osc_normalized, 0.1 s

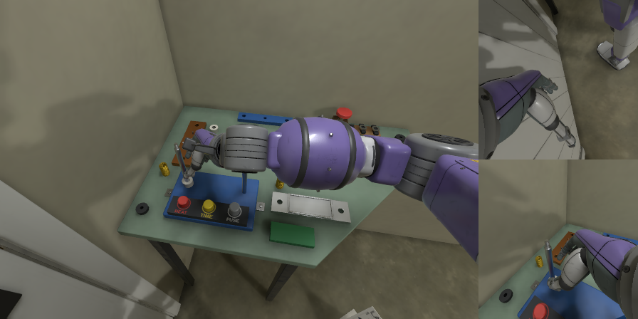R 511 8 900, 11 56 -82, 98 -18 0, 28, tips 15 17 124, 15 76 126, 6 44 74, -10 40 66. L -34 331 403, -62 17 -77, -78 -7 62, 96, tips 15 12 123, 21 -106 124, 4 -106 125, -13 -107 122. Base. Head -16 50. Camera 161 -21 1308, 62 -17 -77, -27 -96 0

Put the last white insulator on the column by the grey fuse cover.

[0.076, -0.066, 0.086, -0.023, 0.004, -0.002, 0.40, 0.000, 0.000, 0.000, 0.000, 0.000, 0.000, 0.000, 0.000, 0.000, 0.000, 0.000, 0.000, 0.000, 0.000, 0.000, 0.000, 0.000, 0.000, -1.00, 0.000, 0.000, 0.000, 0.000, 0.000, 0.000, 0.000, 0.000, 0.000, 0.000, 0.000, 0.000, 0.000, 0.000, 0.000, 0.000, 0.000]
